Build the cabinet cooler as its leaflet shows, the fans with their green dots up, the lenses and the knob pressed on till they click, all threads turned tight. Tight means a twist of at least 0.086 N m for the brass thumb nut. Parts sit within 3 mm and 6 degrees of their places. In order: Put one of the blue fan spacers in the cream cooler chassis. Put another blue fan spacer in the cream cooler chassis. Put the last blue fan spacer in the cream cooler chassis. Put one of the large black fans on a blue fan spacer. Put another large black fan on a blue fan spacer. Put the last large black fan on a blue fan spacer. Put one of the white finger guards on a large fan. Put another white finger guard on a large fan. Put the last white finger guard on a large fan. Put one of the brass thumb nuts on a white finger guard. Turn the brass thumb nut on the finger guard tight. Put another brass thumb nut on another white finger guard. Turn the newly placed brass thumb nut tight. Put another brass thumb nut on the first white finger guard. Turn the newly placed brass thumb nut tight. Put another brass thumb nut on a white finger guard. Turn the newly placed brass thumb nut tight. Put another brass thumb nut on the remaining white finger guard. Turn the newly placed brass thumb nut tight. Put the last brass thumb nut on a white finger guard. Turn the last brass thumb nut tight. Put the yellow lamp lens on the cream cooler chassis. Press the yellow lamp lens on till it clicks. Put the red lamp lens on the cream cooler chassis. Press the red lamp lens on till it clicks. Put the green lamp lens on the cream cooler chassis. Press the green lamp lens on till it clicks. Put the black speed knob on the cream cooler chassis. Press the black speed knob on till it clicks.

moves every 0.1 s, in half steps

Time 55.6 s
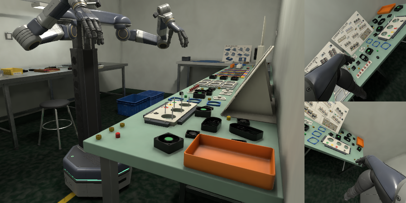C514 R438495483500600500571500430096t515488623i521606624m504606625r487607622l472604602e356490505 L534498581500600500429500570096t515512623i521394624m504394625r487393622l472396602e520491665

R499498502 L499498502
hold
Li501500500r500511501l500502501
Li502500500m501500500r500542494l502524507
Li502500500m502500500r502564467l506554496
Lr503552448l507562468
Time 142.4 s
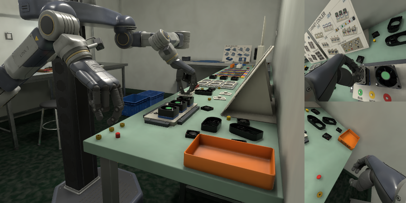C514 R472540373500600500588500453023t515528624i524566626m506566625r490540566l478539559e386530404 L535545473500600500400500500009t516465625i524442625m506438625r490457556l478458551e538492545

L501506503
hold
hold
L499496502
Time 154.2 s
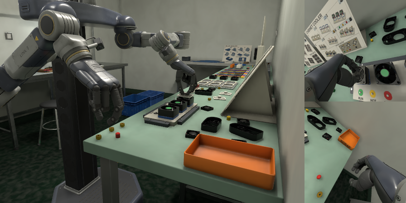C514 R472540373500600500588500453023t515528624i524566626m506566625r490540566l478539559e386530403 L535546473500600500400500507009t515464624i524443625m506438625r490457556l478458551e538492547

L498500503
hold
hold
hold
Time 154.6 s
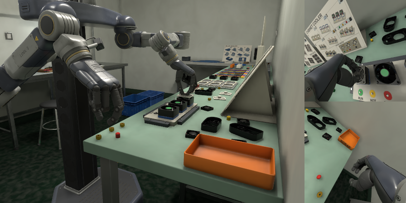C514 R472540373500600500588500453023t515528624i524566626m506566625r490540566l478539559e386530404 L535546473500600500400500507009t515464624i524443625m506438625r490457556l478458551e538492547

L499502502
L499506502
L499506502
L499506502
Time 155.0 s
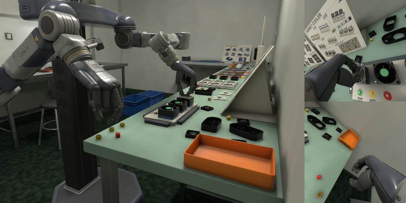C514 R472540373500600500588500453023t515528624i524566626m506566625r490540566l478539559e386530404 L535547473500600500400500507009t515464624i524443625m506438625r490457556l478458551e538493547

hold
hold
L499500504
hold
Lt499493498i499502499m500504498
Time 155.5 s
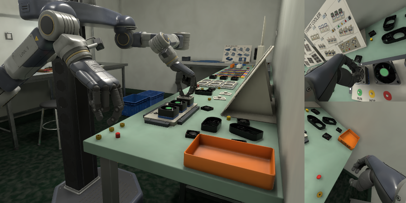C514 R472540373500600500588500453023t515528624i524566626m506566625r490540566l478539559e386530404 L535548473500600500400500507011t515465624i524442626m506438625r490457556l478458551e538493547

Lt500498500i500501500m500502500
Lt500501500i500499500m500499500
Lt500502500i500498500m500498500
Lt500503500i500496500m500496500
Lt500504500i500496500m500496500
Lt500506500i500493500m500496500r500500503l500501504
Lt499507500i500493500m500499500r500501504l500501503
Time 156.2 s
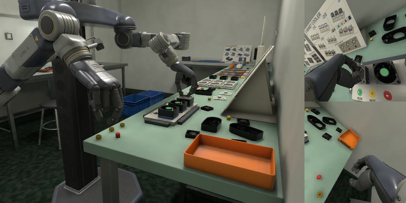C514 R472540373500600500588500453023t515528624i524566626m506566625r490540566l478539559e386530404 L535548473500600500400500507019t516469624i524437625m506433625r490457557l478459551e538493547

Lt499506500i500494500m500501500r500502507l501502506
Li500496500l500500503
L499496502t500506500i500494500m500498500r500500503l500500503
L501480503t500506500r500500502l500500502e502482501
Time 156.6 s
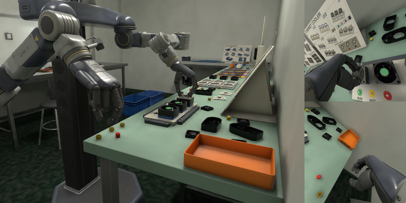C514 R472540373500600500588500453023t515528624i524566626m506566625r490540566l478539559e386530404 L535548473500600500400500507028t515475624i524431625m506433625r490459563l478460557e538493547

L506462509t500502500i500499500r500500502
L524464528500498500500t500499500i500502500r500501503
L546478550t500497500i500503500r500500501l501500501
L562490566500498500500r500501501e499494584
